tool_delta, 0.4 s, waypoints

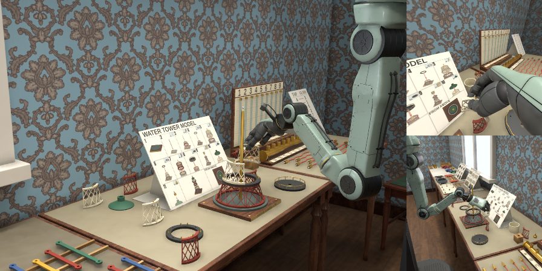R 183 407 1635, -62 78 13, 12 -7 99, 0, tips 19 47 147, 30 65 150, 7 61 148, -14 52 68. Base. Camera 1348, 0 22 98, 100 -1 0

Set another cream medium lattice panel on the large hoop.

R534444515531498460501t503513495i498491496m500495497r500500500 B500500500
